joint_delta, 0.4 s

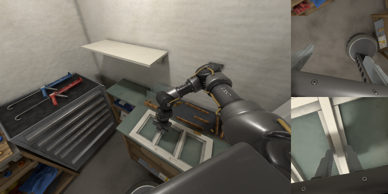R joints 88 35 -120 120 -63 -16 -134, 404 -248 37, 0 0 -100, -82 -58 0, 30. L joints -9 126 11 116 -73 31 127, 374 510 358, 0 0 -100, 0 -100 0, 110. Torso joints 853. Base. Head -21 43. Camera 128 -30 674, 68 -26 -68, -36 -93 0

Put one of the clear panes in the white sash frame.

R546525521480477564796500 L500501501499500502500500 T499 B500500500
